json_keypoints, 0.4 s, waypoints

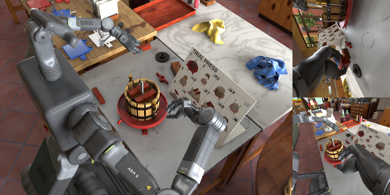R 320 -253 301, -48 47 -74, 71 71 0, 13, tips 15 33 124, 24 61 125, 6 61 126, -10 40 66, -21 39 60. L 542 296 131, 74 -11 -67, 15 99 -1, 23, tips 15 -26 124, 24 -64 126, 6 -65 125, -10 -43 56, -22 -42 51. Base. Camera -122 -719 1185, 36 51 -78, 81 -58 0
{"right": {"points": [376.8, -309.5, 389.6, 308.0, -264.3, 300.8, 331.5, -240.8, 300.7], "thumb": [15.3, 32.6, 124.3], "index": [23.7, 61.2, 125.2], "middle": [6.5, 60.6, 125.8], "ring": [-9.8, 40.0, 65.8], "little": [-21.1, 38.8, 59.8]}, "left": {"points": [453.4, 309.5, 211.0, 545.0, 317.1, 130.9, 538.6, 274.4, 131.1], "thumb": [15.0, -26.2, 124.4], "index": [24.1, -64.0, 125.7], "middle": [6.1, -64.6, 125.4], "ring": [-9.8, -42.8, 55.8], "little": [-22.2, -42.2, 50.8]}, "base": [0.0, 0.0, 0.000]}

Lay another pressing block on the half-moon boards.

{"right": {"points": [376.8, -309.5, 389.7, 307.9, -264.3, 300.9, 331.4, -240.8, 300.9], "thumb": [15.3, 32.1, 124.2], "index": [23.7, 61.3, 125.6], "middle": [6.5, 59.9, 125.4], "ring": [-9.9, 40.2, 65.6], "little": [-20.8, 38.7, 59.9]}, "left": {"points": [395.2, 251.1, 275.9, 475.9, 210.0, 195.8, 459.5, 186.6, 196.4], "thumb": [16.9, -41.1, 120.0], "index": [22.8, -55.5, 123.4], "middle": [5.5, -58.0, 122.2], "ring": [-9.8, -43.0, 55.7], "little": [-21.9, -42.2, 50.7]}, "base": [0.1, 0.1, 0.000]}
